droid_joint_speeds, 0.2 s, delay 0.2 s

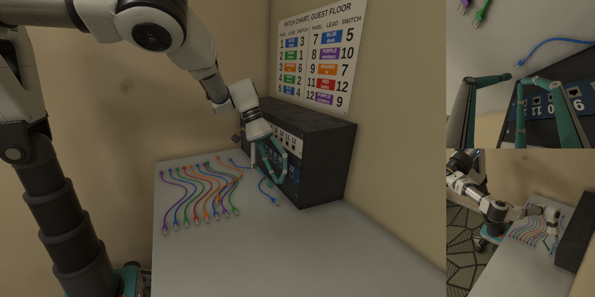R joints 88 16 -125 79 72 -71 50, 691 -175 893, 21 -39 -90, 92 39 5, 16, tips 0 -29 200, 6 4 200, -6 4 200. Torso joints 481. Base. Camera 395 -685 1262, 22 89 -40, 96 -27 -6

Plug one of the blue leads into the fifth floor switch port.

[-0.26, -0.10, 0.01, -0.31, -0.03, 0.10, 0.08, 0.91, 0.000, 0.000, 0.000, 0.000, 0.000, 0.000, 0.000, 0.000, 0.000, 0.000, 0.000, 0.000, 0.00]
